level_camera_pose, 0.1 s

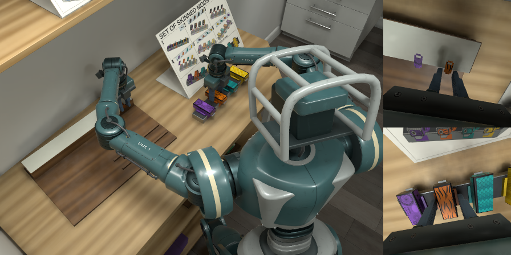R 69 1025 934, 0 100 1, 62 0 78, 50. L -297 1016 872, 0 100 -1, 69 1 72, 24. Base. Camera 1876, -2 80 60, 100 3 0
R517756484500600501562500578050 L426754468500600499569501572024 B500500500

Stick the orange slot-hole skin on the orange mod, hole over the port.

R517756483500600501562500578010 L426754468500600499569501572021
